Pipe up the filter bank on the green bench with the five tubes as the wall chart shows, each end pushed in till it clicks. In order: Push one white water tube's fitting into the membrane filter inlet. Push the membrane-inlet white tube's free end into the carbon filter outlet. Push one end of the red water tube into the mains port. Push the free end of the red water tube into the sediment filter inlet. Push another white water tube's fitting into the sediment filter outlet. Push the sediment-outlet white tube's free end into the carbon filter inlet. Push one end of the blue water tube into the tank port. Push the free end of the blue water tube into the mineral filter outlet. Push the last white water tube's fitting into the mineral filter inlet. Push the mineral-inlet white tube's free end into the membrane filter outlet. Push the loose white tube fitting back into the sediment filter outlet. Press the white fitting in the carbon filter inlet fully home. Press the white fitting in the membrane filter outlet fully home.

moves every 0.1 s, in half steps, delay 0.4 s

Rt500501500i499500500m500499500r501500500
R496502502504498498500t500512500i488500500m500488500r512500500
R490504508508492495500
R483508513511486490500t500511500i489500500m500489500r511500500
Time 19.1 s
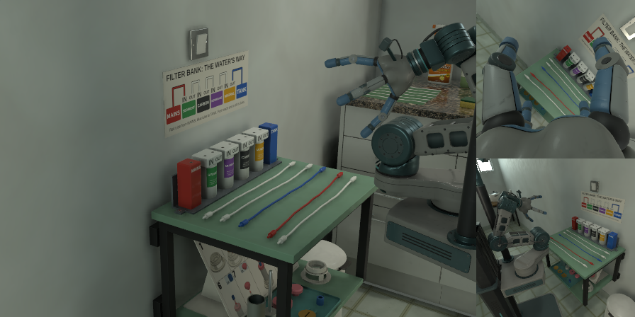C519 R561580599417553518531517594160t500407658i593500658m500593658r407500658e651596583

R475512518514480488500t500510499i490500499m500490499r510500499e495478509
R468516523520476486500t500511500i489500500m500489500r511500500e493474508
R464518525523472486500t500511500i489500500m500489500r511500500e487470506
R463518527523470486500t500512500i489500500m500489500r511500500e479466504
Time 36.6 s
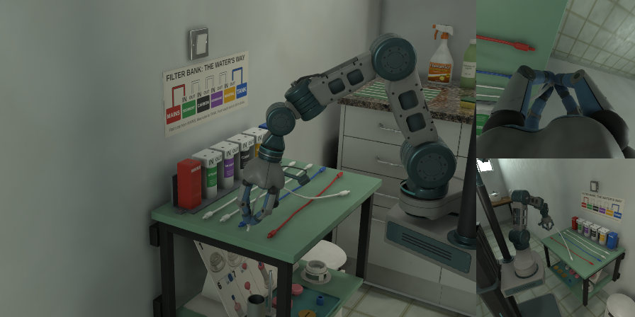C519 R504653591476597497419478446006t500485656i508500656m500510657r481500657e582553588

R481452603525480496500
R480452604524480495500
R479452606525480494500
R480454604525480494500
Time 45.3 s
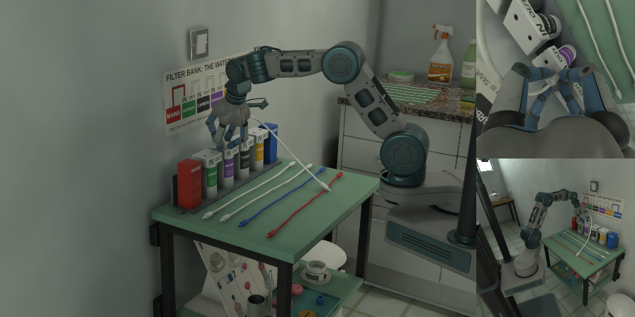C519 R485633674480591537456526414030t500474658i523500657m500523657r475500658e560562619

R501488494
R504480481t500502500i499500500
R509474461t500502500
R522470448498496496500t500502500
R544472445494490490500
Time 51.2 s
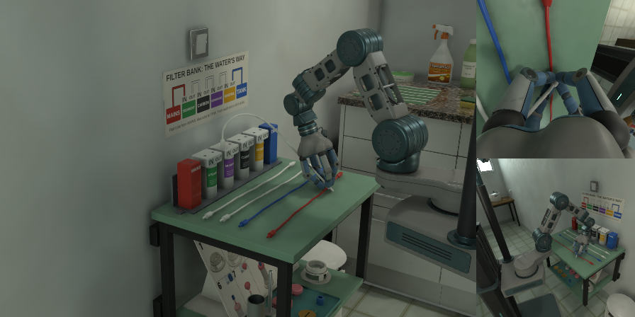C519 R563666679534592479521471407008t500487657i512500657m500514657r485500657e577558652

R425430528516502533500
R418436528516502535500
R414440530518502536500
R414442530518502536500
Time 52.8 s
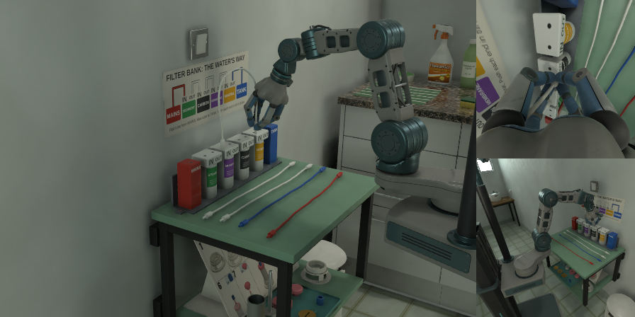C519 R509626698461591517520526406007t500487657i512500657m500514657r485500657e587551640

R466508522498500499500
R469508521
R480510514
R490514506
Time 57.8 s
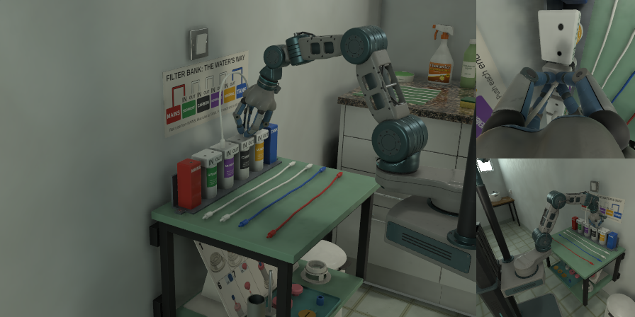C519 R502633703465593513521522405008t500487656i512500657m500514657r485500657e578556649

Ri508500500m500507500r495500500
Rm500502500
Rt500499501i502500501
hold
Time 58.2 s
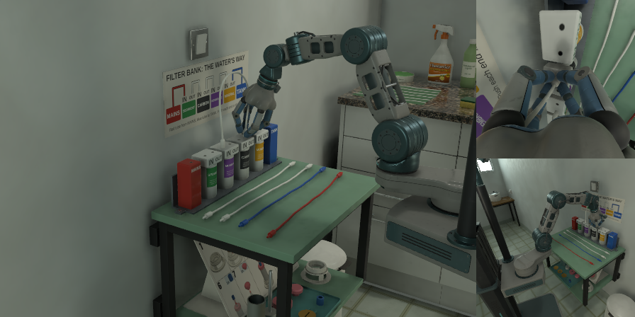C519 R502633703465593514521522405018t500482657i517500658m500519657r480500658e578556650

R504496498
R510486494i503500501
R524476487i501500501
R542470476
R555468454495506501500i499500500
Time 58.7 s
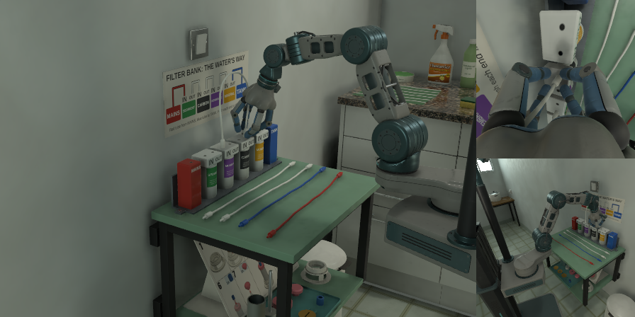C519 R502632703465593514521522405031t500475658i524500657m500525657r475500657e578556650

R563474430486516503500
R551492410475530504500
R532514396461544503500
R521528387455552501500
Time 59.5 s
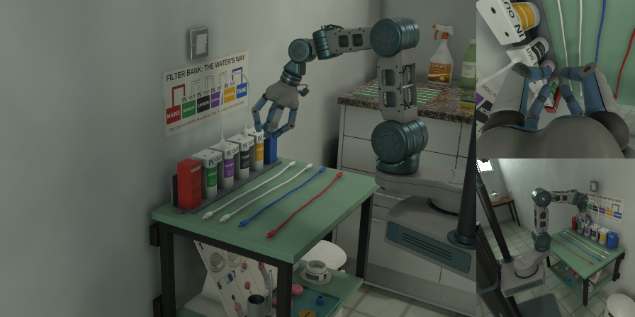C519 R518627679463593503494501400031t500475658i525500658m500525657r475500657e594549633

R518530383452552490500
R518530387453552489500
R519530386454550487500
R518528392458546484500
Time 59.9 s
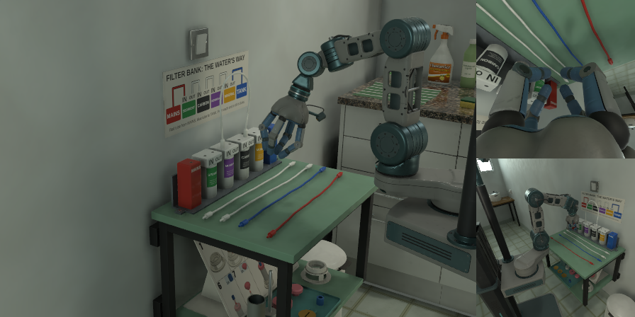C519 R522634653462592487455470416031t500475658i525500658m500525657r475500657e598548624

R517526405461540484500
R513520424468530488500
R509514445477522491500e493500484
R506508471487512495500e492500486
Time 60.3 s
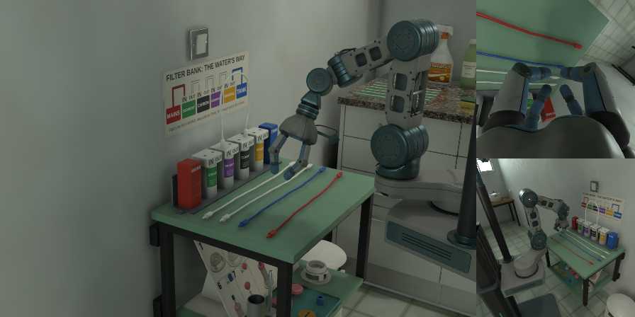C519 R526640628462588471426452453031t500475658i525500658m500525657r475500657e600548615

R502504489495504497500
R500500500
hold
hold
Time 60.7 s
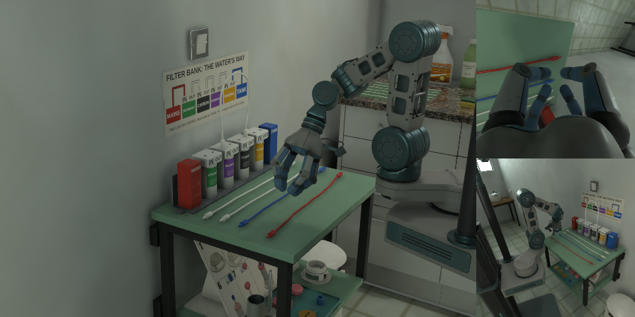C519 R528644613462584461414452481031t500475658i525500658m500525657r475500657e600548611

hold
R496518495t500506500i494500500m500493501r505500500
R490538489m500491501e469500509
R481558484t500506500m500496500r505500500e447506510
R476572478501500498500t500505500i494500500m500495500r505500500e435514515
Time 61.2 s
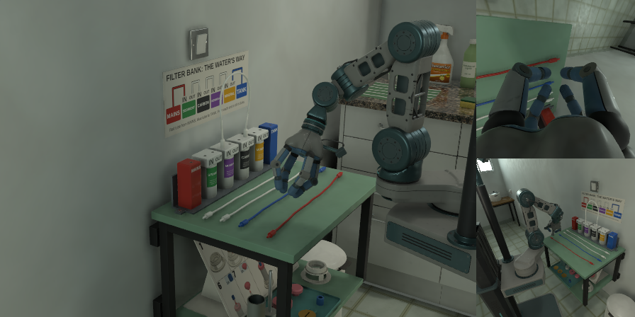C519 R529644612462584461414453482031t500475658i525500658m500525657r475500657e600548610

R475572476t500502500i498500500m500498500r503500500e439522513
R477562477t500506497i490500496m500489496r509500496e449524504
R481544477t500501500i498500500m500498500r503500500e464522497
R483528478i499500500
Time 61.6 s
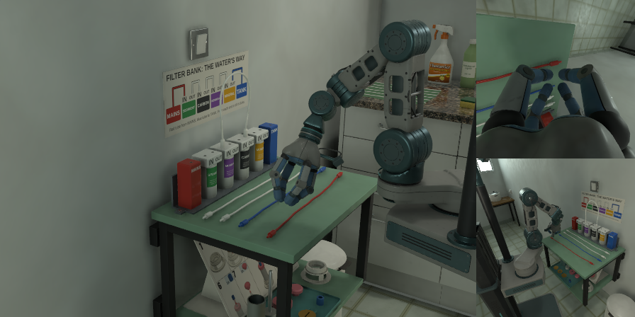C519 R526652610462584460414452482019t500481658i520500658m500519658r479500658e593548612

R479514469504502498500
R474504454506502494500
R471500448506502494500
R470500449507502492500m500501500
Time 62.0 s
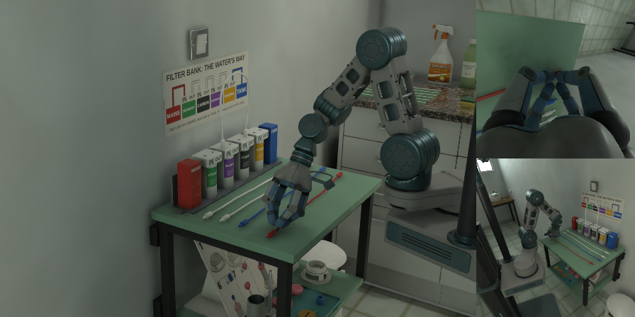C519 R521665604463584460413454481007t500486656i514500656m500512656r486500656e581553614

R470500449511502490500t500500499
R469504447514502488500
R470510449512500488500
R472516453507500492500
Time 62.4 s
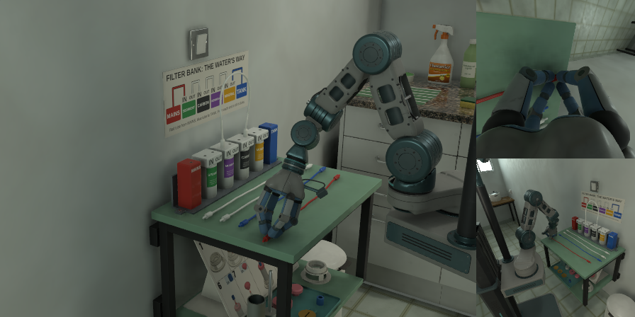C519 R516667596466586463412457481012t500484658i515500657m500515658r484500658e578554608

R473524456504502498500
R477530456
R480530463502500501500t500500501
R484526472503500499500
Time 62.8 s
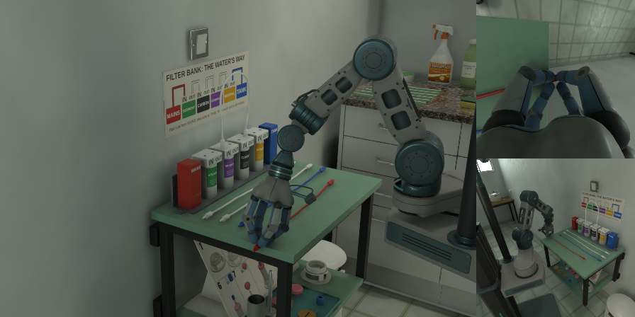C519 R509668585473592471408467478012t500484657i515500657m500516658r484500658e574556598

R490514485
hold
hold
hold
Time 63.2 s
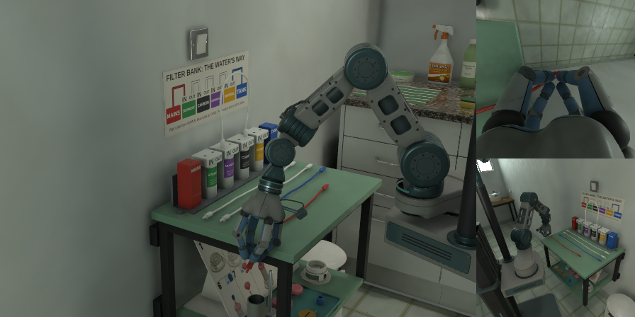C519 R504674576475593473408469478013t500484657i515500657m500516658r484500658e568560593

hold
Rt500497500i504500500m500503500r497500500
Rt500491500i510500500m500509500r491500500
Ri509500500m500509500r491500500
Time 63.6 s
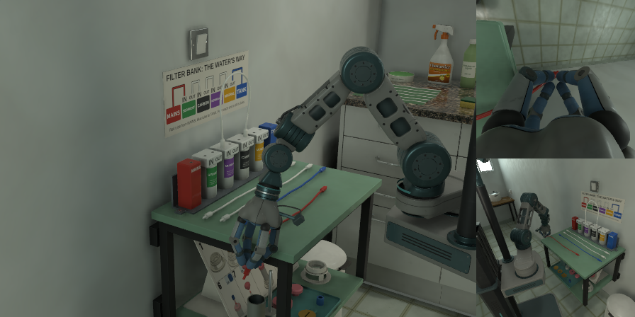C519 R503676574475593474407469478012t500484658i515500657m500516658r484500658e566562592

hold
hold
hold
hold
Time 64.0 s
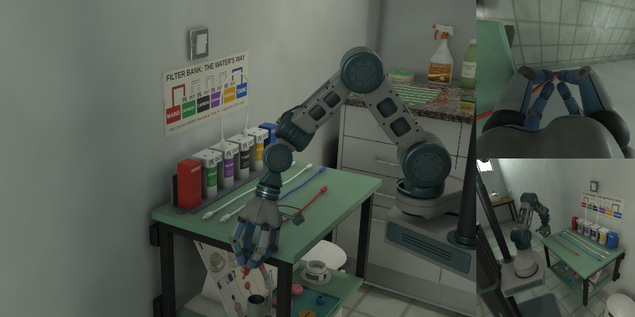C519 R503676574475593474407469478018t500481658i519500657m500518658r482500658e566562592

hold
R500502500
R498504499498500496500
R496506495494502490500
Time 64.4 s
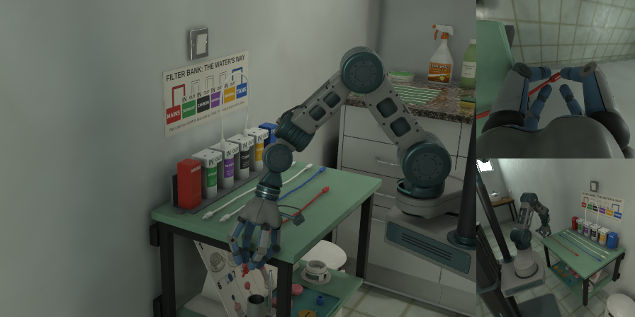C519 R503676574475593474407469478030t500475658i525500657m500525658r475500658e566562592

R493508496495502485500
R494510494495502485500
R496506495496500491500
hold
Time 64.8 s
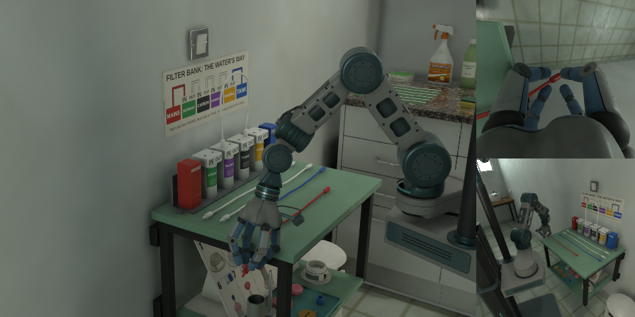C519 R503677574476593473407470478031t500475658i525500657m500525658r475500658e565562592

hold
R500500500
hold
hold
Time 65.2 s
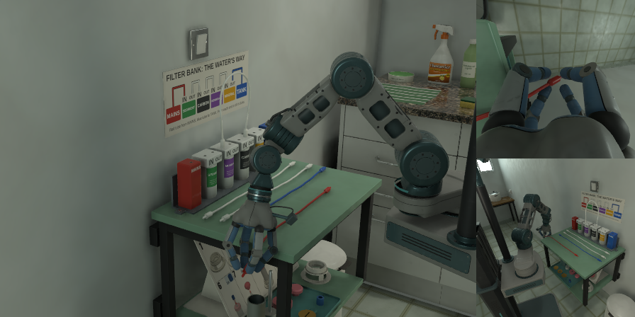C519 R502678572485594470404478481031t500475658i525500657m500525658r475500658e561565594

hold
hold
hold
hold
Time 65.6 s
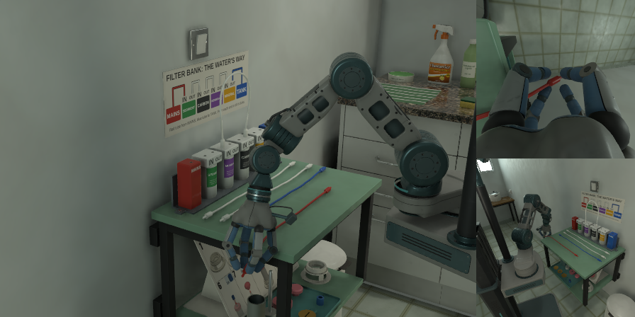C519 R502679572485594470404478480031t500475658i525500657m500525658r475500658e561565594

hold
hold
hold
hold
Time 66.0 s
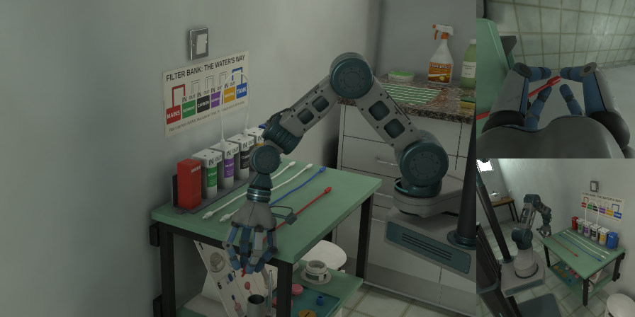C519 R502679572485594470404478480031t500475658i525500657m500525658r475500658e561565594

hold
hold
R499500502498504499500t500506500i495500500m500495500r505500500
R496500502
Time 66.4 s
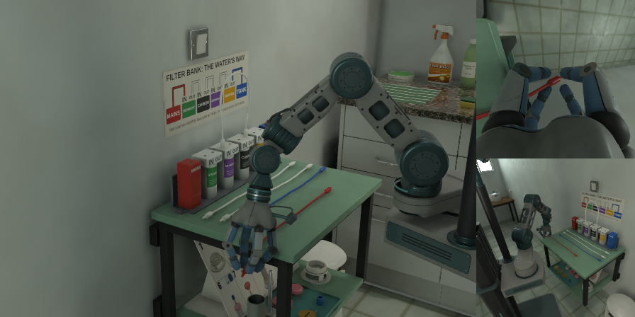C519 R502679572485594470404478480031t500475658i525500657m500525658r475500658e561565594

R496498502499504502500t500506500m500495500r505500500
R500498500t500506500i495500500m500495500r506500500
R503500499500500500500t500501500i495500500m500495500r501500500
Rt500500499i495500500m500495500
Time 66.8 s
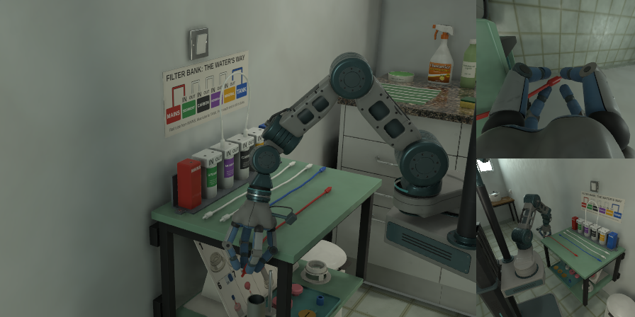C519 R502679572485594469404478481029t500476658i524500657m500524658r476500658e560565594

Ri495500500m500495500
Ri495500500m500494500
Ri495500500m500494500
Ri495500500m500500499
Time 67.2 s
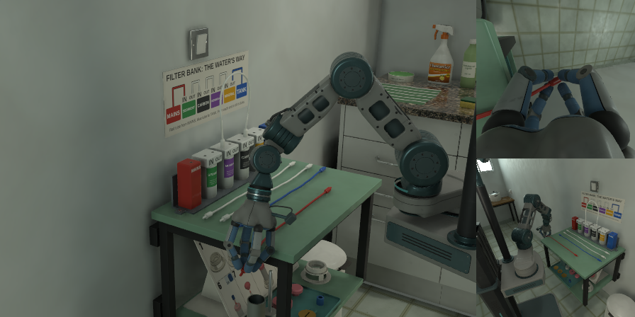C519 R501678573484594469404478483017t500482659i518500657m500518658r480500659e561565594

Rt500510495i486500492m500485491r517500492
Rt500520489i473500481m500471480r531500481
Rt500520489i473500480m500471480r532500480
Ri477500484m500476484
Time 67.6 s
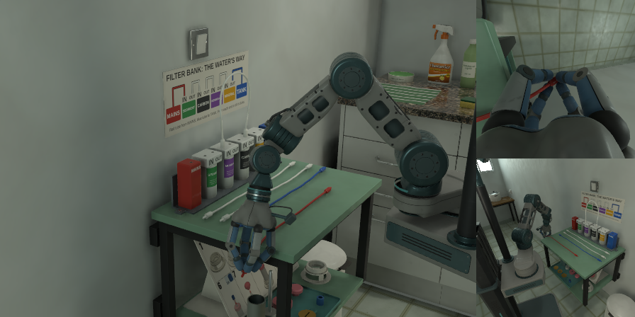C519 R501679573484594469404478483014t500481658i514500658m500514659r479500658e561565594

Ri477500483m500476483r531500480
Ri475500481m500473481
Rt500519489i474500480m500472480r532500479
Ri473500479m500471479
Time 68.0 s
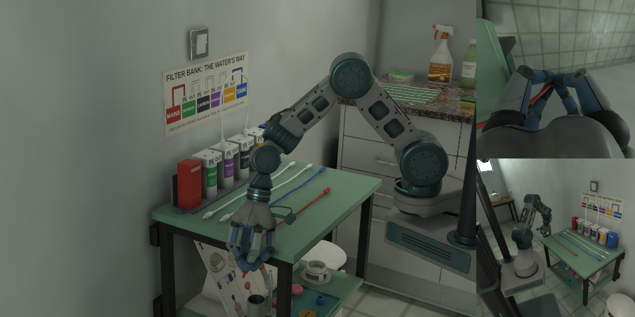C519 R501679573484594469404478483006t500483656i508500655m500509655r482500657e561565594

Rt500520488i472500479m500471478r533500478
R499492502502498501500i472500478m500470478r534500477
R498474503505494503500t500521487i471500477m500470477r534500476
R496452507513488505500m500469476r535500475
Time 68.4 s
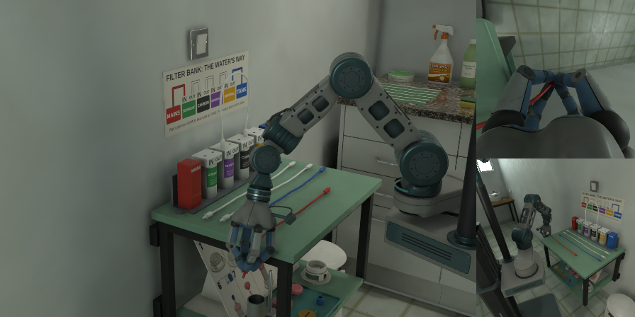C519 R501679573484594469404478483007t500484656i509500655m500509656r482500657e561565594

R491430515521480508500i470500476m500468475r536500475
R483416529526474511500t500524485i467500472m500465471r539500471e543472479
R470414550531470511500e535478484
R461418565536466510500
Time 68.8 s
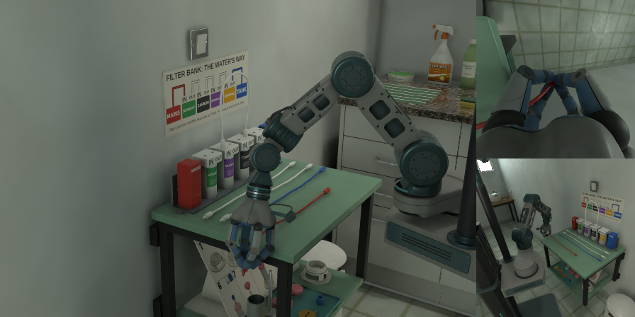C519 R501676573484594471405477481006t500484656i509500655m500509656r482500657e562564594

R453426575537464508500
R452432581538466506500
R452432581539466505500
R452432581538464502500
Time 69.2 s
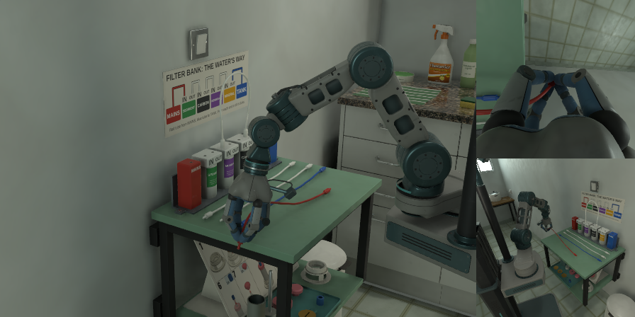C519 R497659580480597485412476459006t500484656i508500655m500509656r482500657e571558590

R454432582539464500500
R454434582540466498500
R452434581541466497500
R453444584540468496500
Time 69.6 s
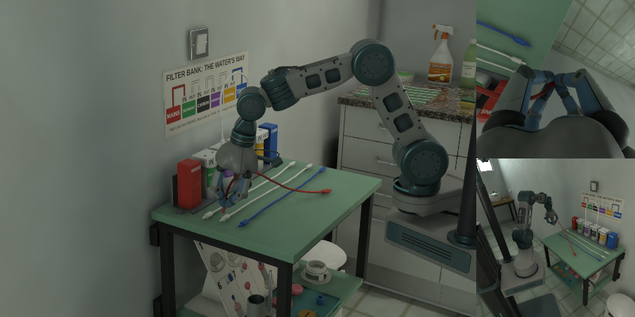C519 R487644597477597506428487432006t500484656i508500655m500509656r482500657e570557591

R457468584536472494500
R463490578531478495500
R470506562524486495500
R483508541515492498500
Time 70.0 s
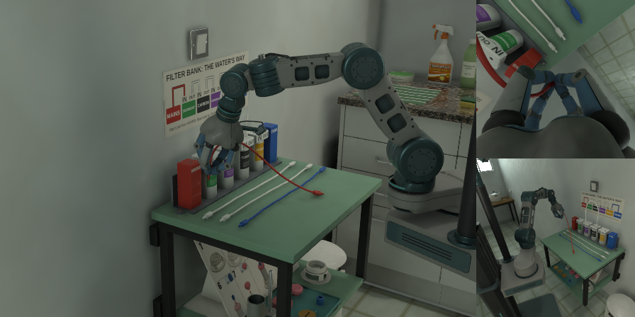C519 R477629615473593526448509415006t500484656i508500655m500509656r482500657e564560593

R491504518507496500500
hold
hold
hold
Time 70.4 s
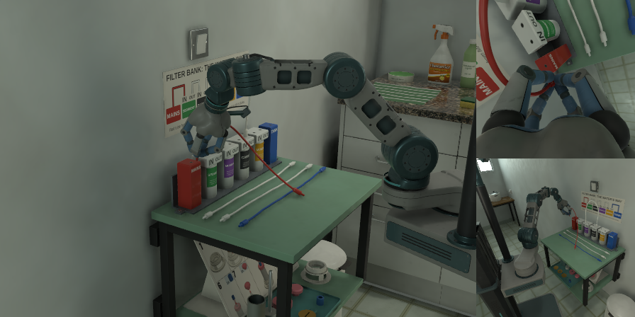C519 R469625632472587541464530412006t500484656i508500655m500509656r482500657e554567596

hold
hold
hold
hold
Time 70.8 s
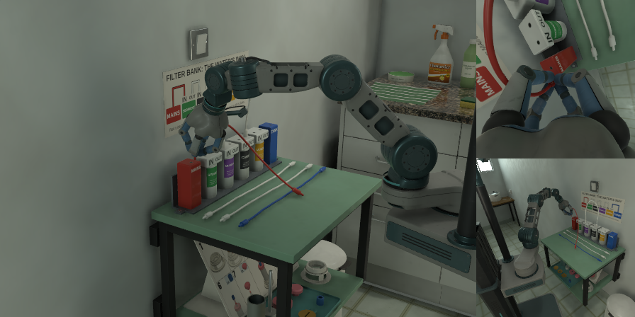C519 R468626634471586543466533412006t500484656i508500655m500509656r482500657e553567597

R494502515
R486504527498500499500
R483508536
R482508534498498499500
R488512521498498499500
R495514509
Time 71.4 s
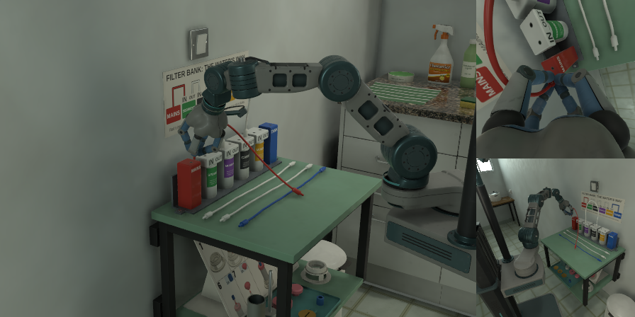C519 R467626636471586543466533412006t500484656i508500655m500509656r482500657e553568597

R499514502
R500512500e501502494
R502512501
R501514498
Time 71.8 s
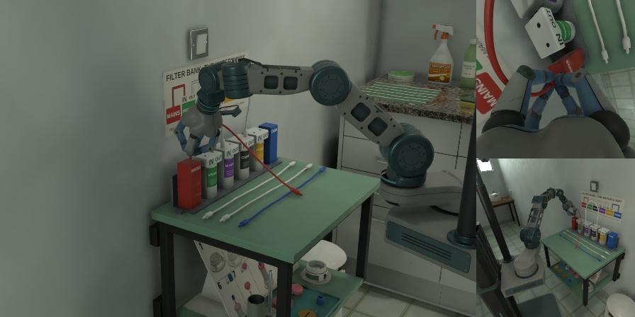C519 R464629642472587541467532411006t500484656i508500655m500509656r482500657e549572602

hold
hold
hold
R500520500
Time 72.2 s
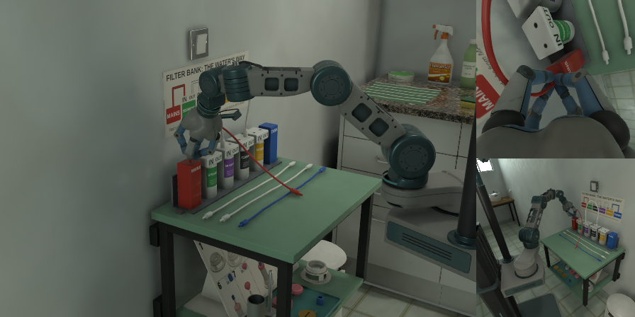C519 R464630642471586542466532411006t500484656i508500655m500509655r482500657e549572602

R500524500
R499528502
R499530502
hold
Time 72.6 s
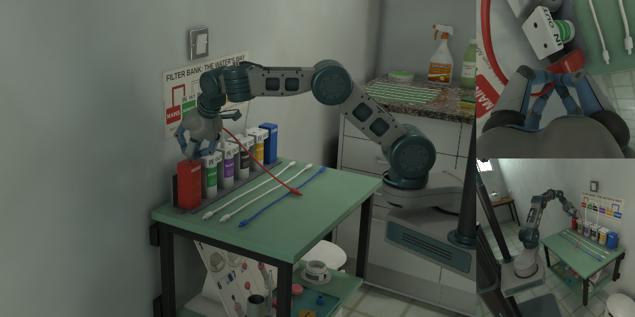C519 R464631642471586542466532411006t500484656i508500655m500509655r482500657e550571601

hold
hold
R499508502
R500492500
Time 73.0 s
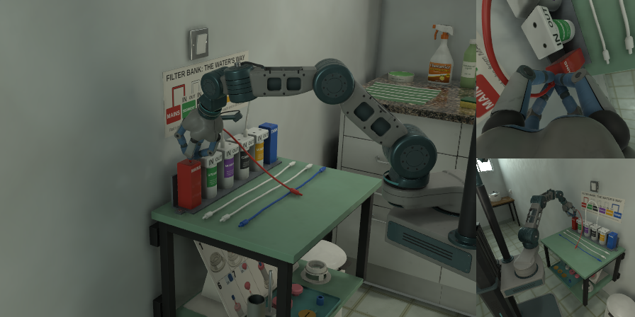C519 R464631641470585542466532412006t500484655i508500655m500509655r483500657e550571601

R501490498
R504494498
R503504499
R500512500
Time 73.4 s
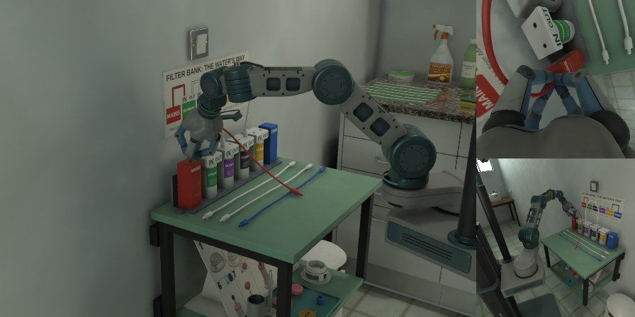C519 R464630641471586542466532411006t500484655i508500655m500509655r483500657e550571601

R501516498
R500516500
R499514502
hold
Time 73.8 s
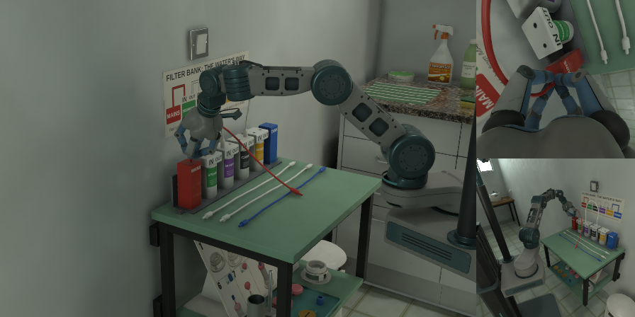C519 R464630641472586541466532411006t500484656i508500655m500509655r483500657e550571601

hold
R498518503494500494500
R497524505491500492500
R497530505492500493500
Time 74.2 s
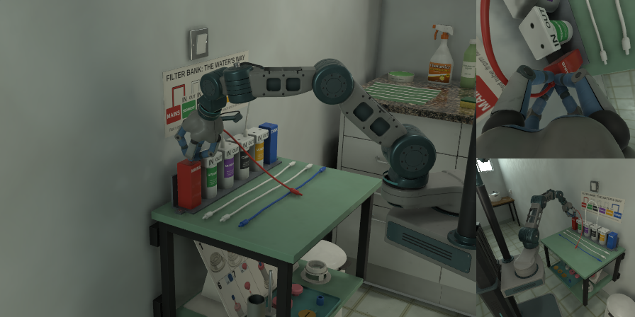C519 R464632641471586542466532411006t500484655i508500655m500509655r482500657e550571601

R499530502
R499534502496500495500
R498536503494500494500
R498536503493500491500
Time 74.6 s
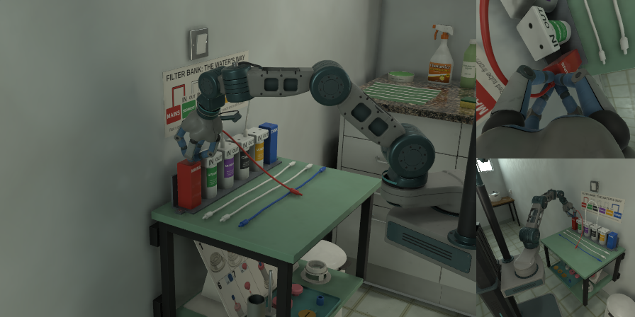C519 R464632641473588539467529410006t500484655i508500655m500509655r482500657e549572603

R498536503493498491500
hold
R499534502497500493500
hold
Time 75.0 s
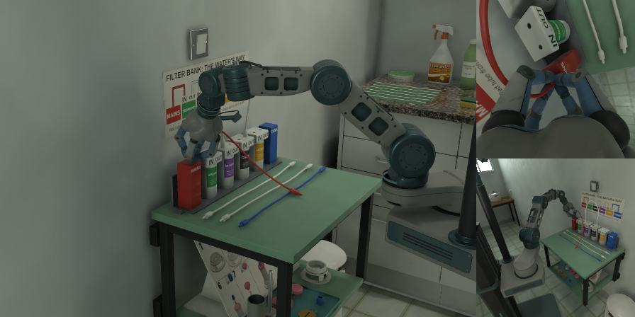C519 R464633641473589537466527410006t500484655i508500655m500509655r482500657e549572604

R499532502497500493500
hold
R500526500
hold
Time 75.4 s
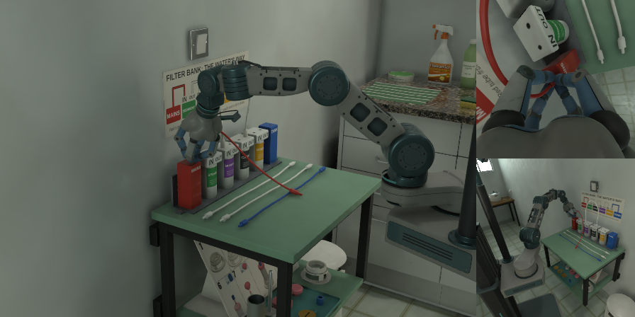C519 R464633641474590536467526409006t500484655i508500655m500509655r482500657e548573605

R500528500492500493500
R499532502486500489500
R499532502487500487500
hold
R500520500502500497500
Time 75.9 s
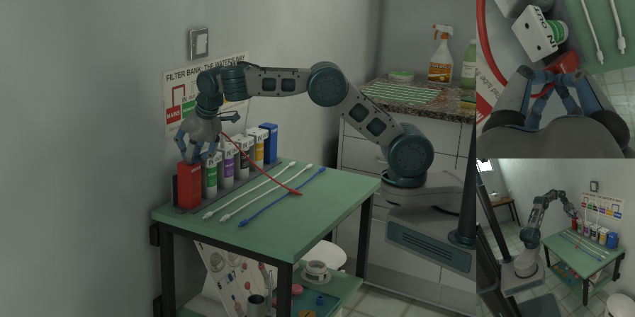C519 R464634642474590535467526409006t500484655i508500655m500509655r482500657e548573605

R501502498509500501500
R501496498510500503500
hold
hold
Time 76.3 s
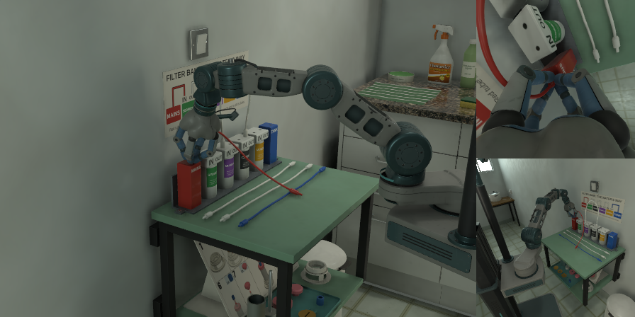C519 R464634642477593529468521408005t500484655i508500655m500509655r482500657e545576608

hold
hold
hold
hold
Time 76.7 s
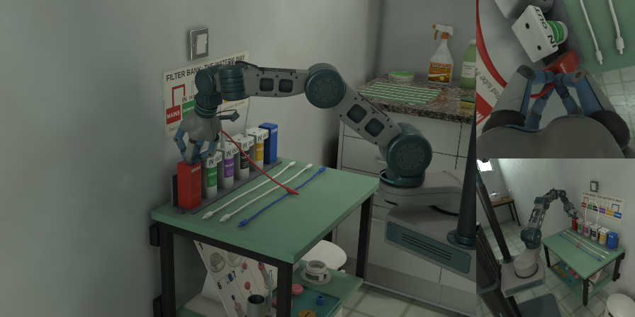C519 R464634642476591534468526409006t500484656i508500655m500509655r482500657e547574605

Rt500523486i469500475m500467474r537500473
Rt500513493i483500487m500481486r524500485
R500498500t500498499i505500498m500504498r504500496
Rt500491502i516500503m500515502r493500501
Rt500491502i515500503r492500501
Rt500491502m500512503r492500501
Rt500497500r496500500
Rm500505501r499500500
